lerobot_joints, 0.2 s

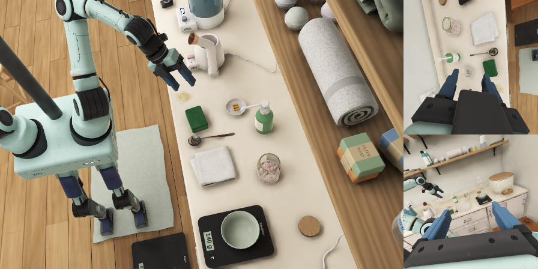R joints -3 -16 -8 115 60 79 83, 276 -92 414, 16 97 -18, 98 -18 -10, 94. L joints 16 -52 -24 121 -42 62 -60, 42 501 282, 28 41 -87, -31 -82 -49, 56. Torso joints 333. Camera 842 505 1258, -52 1 -85, 19 98 -10
{"right_j1.pos": -3.3, "right_j2.pos": -15.8, "right_j3.pos": -8.1, "right_j4.pos": 114.6, "right_j5.pos": 59.7, "right_j6.pos": 79.2, "right_j7.pos": 82.6, "right_grip.pos": 100, "left_j1.pos": 15.7, "left_j2.pos": -52.0, "left_j3.pos": -23.8, "left_j4.pos": 121.4, "left_j5.pos": -41.5, "left_j6.pos": 62.2, "left_j7.pos": -59.9, "left_grip.pos": 59, "t1.pos": 332.9}

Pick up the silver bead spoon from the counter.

{"right_j1.pos": -3.3, "right_j2.pos": -15.8, "right_j3.pos": -8.1, "right_j4.pos": 114.6, "right_j5.pos": 59.7, "right_j6.pos": 79.2, "right_j7.pos": 82.6, "right_grip.pos": 100, "left_j1.pos": 21.2, "left_j2.pos": -43.0, "left_j3.pos": -28.7, "left_j4.pos": 123.3, "left_j5.pos": -39.1, "left_j6.pos": 51.8, "left_j7.pos": -40.2, "left_grip.pos": 54, "t1.pos": 332.9}
